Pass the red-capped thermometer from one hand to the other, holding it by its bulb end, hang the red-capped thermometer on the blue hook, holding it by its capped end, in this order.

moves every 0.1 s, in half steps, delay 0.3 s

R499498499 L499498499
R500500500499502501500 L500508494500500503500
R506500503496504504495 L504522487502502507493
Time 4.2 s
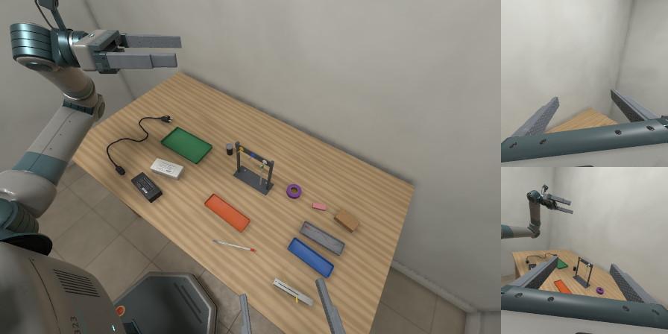C555 R515612262482507598598494519128e527691195 L460565370598507516517476404128e360628396

R514504508492508512500 L511546474502506513500
R523506513489512517492 L516572463503508520490
R532510519484516523500 L523598450505512527500
R536514523481520529492 L527616443507514531490
R539516526478522532500 L528630436508516535500
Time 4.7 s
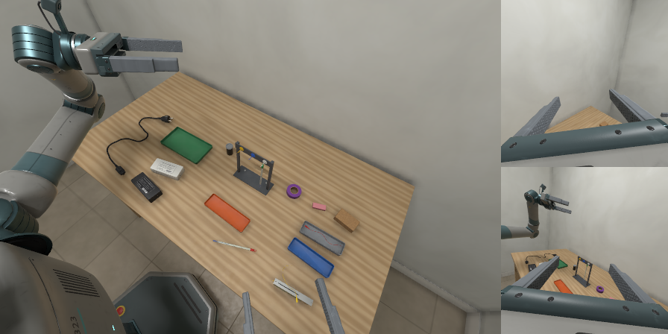C555 R516612262483509598598497517123e528691194 L461568368598510515517477404121e360629396

R539518526477524533492 L528636433507516537490
R536518526477524533500 L528636430508516538500
R533518526476524535491 L526638431507516537490
R530520526476526535500e528456491 L525638430508516538500
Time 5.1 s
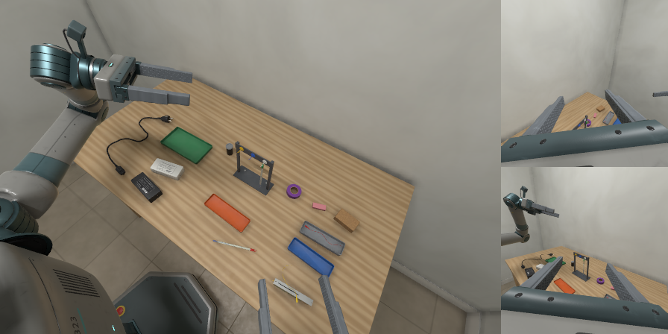C555 R522614266491516598599513507107e530687190 L465586360596525509514482402101e362632395

R526520528477526533492 L522638430507516537489
R522522526477524533500 L519636430508514538500
R518520525477524533492 L519636430507514537490
R515522525476524535500e531444493 L518634429507516537500
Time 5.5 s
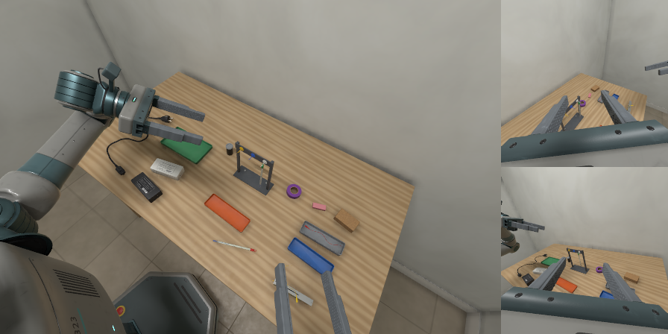C555 R528618271499529596594532491090e535680187 L470608349590544502508489401081e369635395

R512522525477524533492e529434478 L516634430507516537490
R508524527477524533500e528434479 L515634432507516537500
R505522524477524533491e526434486 L514634430507514537490
R501524525477524533500e526440505 L514634430507514537500
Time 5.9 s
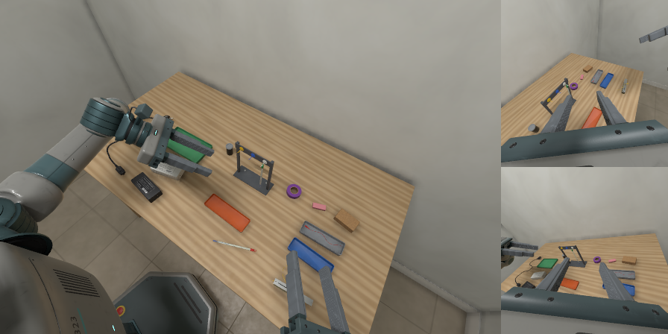C555 R531622275505542591584547473074e539672187 L474631338579561498501494400060e379640393

R498524526477524533492e524440512 L512634432507514537496
R494524527477524533500e523440513 L511632430507516537500
R491524527476522535492e523438511 L509630429508516535500
R487524526476522535500e520438516 L508624433507514534500
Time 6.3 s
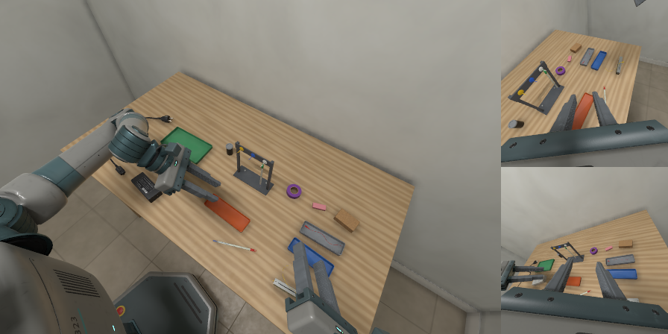C555 R533626280508555583569557456057e544661184 L477653327565576494494498400040e391646389

R484526526477522533495e519442518 L505616436507514531500e561534461
R482524525478522532500e515454528 L504594449506510525500e549516472
R481522523480520527500e514462529 L502572460505508518500
R482518519482518525500e511470524 L499544475502506513500
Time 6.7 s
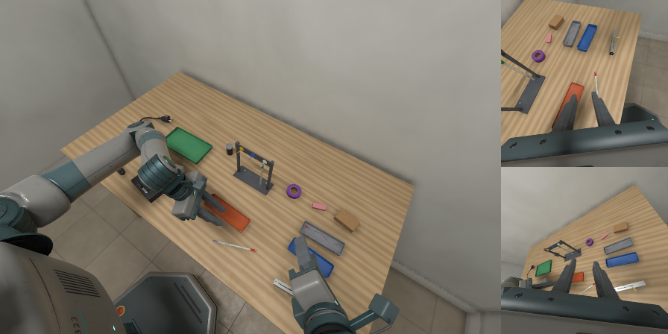C555 R532630284506567574551562440041e548651186 L479674315547588493486500401036e404654382

R483514515486514517500e508472515 L498522487
R489508509492508512500e504480504
Re501490501 L499500499500500500500
L497500500
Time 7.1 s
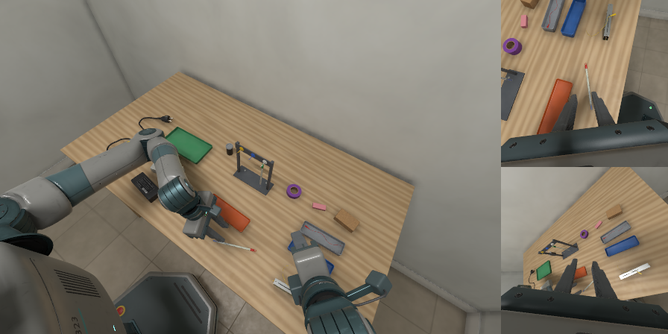C555 R530634288502576565533561427036e550644190 L480688308536593493481501402036e411656377

hold
hold
L497498500
hold
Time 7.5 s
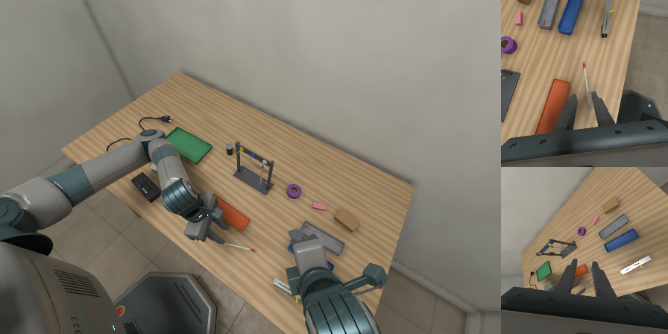C555 R529636289500579562527559424036e551641191 L480689308534594493480500402036e412657377

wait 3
R494496500 L497496500
L494496500
R493496499
R494496500
L497498500
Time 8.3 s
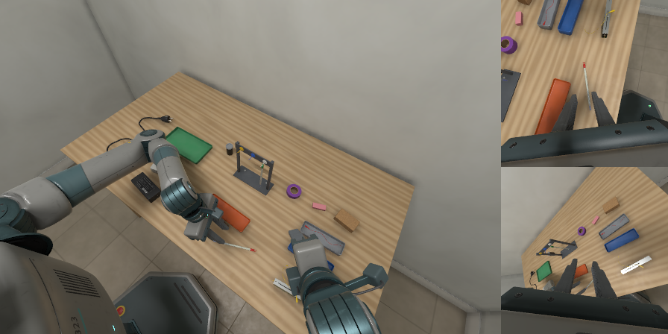C555 R529636289500579562527560424036e551641191 L480689308534594493480500402036e412657377

hold
hold
R492500503497504503500 L494510497500500500497
R486502506496506507500 L491524495
R476506511490510513500 L486544492
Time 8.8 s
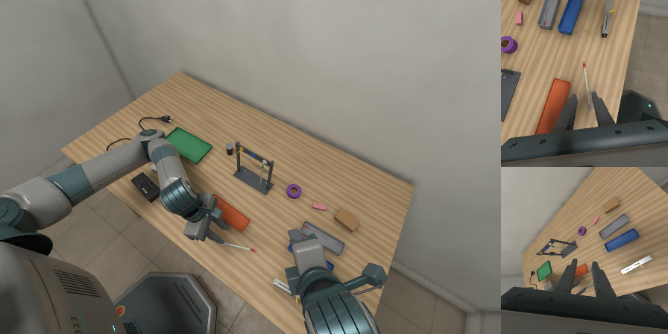C555 R528635289500579562527560424036e551641191 L479689308534594493480500402036e411657377

R469508515486512517500e507484534 L483558492500502500496
R462508519485514522500e507468534 L486562492
R461508521485516522500e506458528 L487558493499502499497
R467506518486514520500e505466524 L493546496
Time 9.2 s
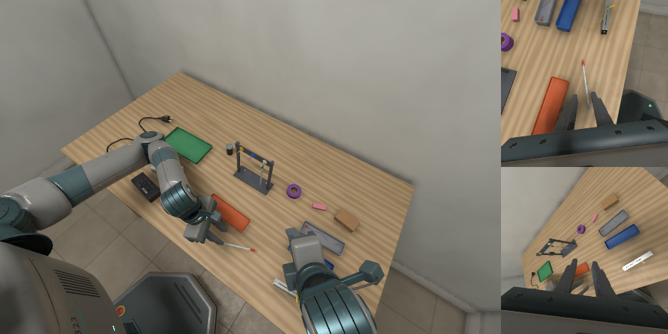C555 R526636290499580560521558422036e551640193 L478693307534594493480500402029e410659377

R475506512489510514500e503484523 L494534497
Re500492517 L496518499501500499500
hold
L497500500
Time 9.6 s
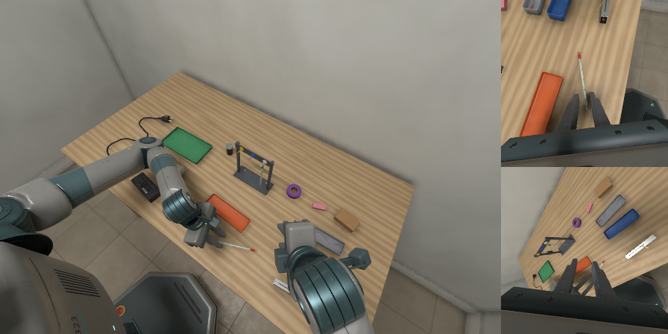C555 R521638293494585553508553416036e552635198 L477703306534594492479500402026e406666376

hold
hold
L497498500500500500474
hold
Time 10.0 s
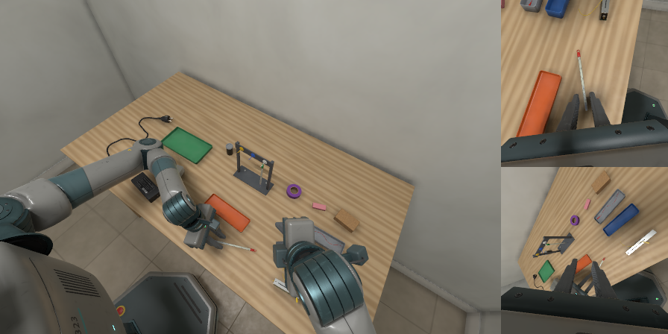C555 R520638294492585551506552415036e552634200 L477704306535594493479500402026e405667375

hold
hold
hold
hold
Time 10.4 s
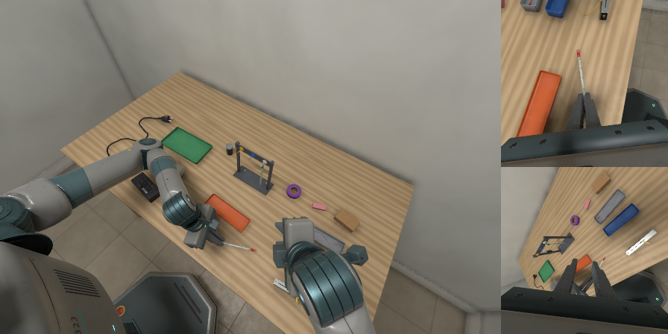C555 R520638294492585552506552415036e552634200 L477704306535594493479500402006e405667375

R492502503497504503500 L500484500
R486510506496506507500 L499468501
R476520511490510513500 L499442504500502497500
R469530515488512519500 L495422511500504497500
R460540520484516523500 L491400527501512493500
R453548524481518526500 L487390546505520489500
R447552527478520529500 L486392556505524486500
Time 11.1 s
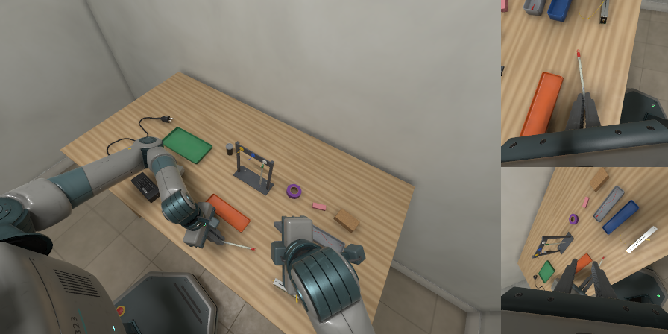C555 R519640295491586550502550414036e552634201 L477700306535593493479501402006e407665376

R446554528478522532500 L485404557505524486500
R447554530478522532500 L487424546505520489500
R448554528480522530500 L491444533504516490500
R453548524480520527500 L495466517
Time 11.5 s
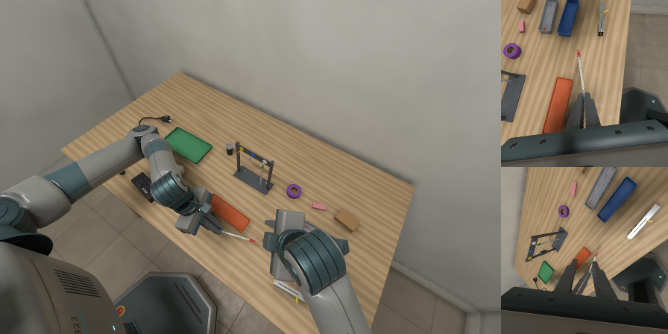C555 R512647298483589542487541410036e552637208 L475684312539592492470504405006e404654382

R458542521482518525500
R466530515486514520500
R475522512492510514500
R485512508
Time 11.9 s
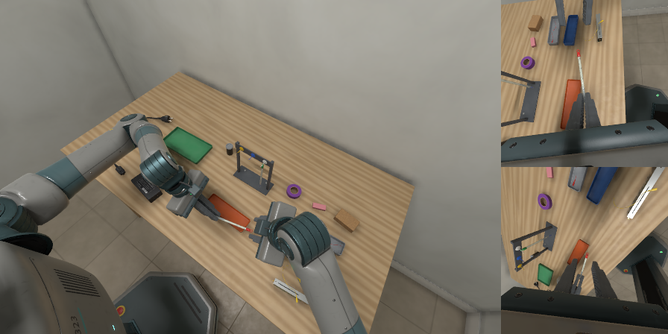C555 R504656303472590534470526408036e550643215 L474674319543589489462508408006e397647387

hold
R496500502499500501500
hold
R499498499
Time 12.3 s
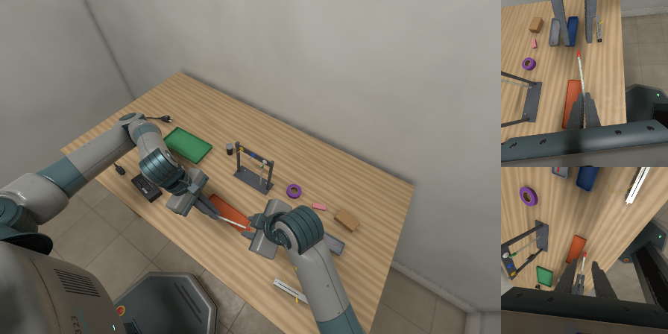C555 R500661306466589531461517409036e549646218 L474673319544589489461508408006e397647387

L497498500
hold
hold
hold
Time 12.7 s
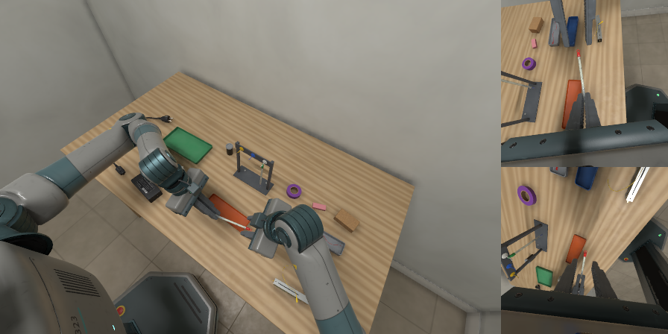C555 R500661306465589530461516409036e549646219 L474673319544589489461508408006e397647387

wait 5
R494512503501500499497
R490528507501498499500
R482548513501498499495
R478558518501498499493
R478556518
R481544515
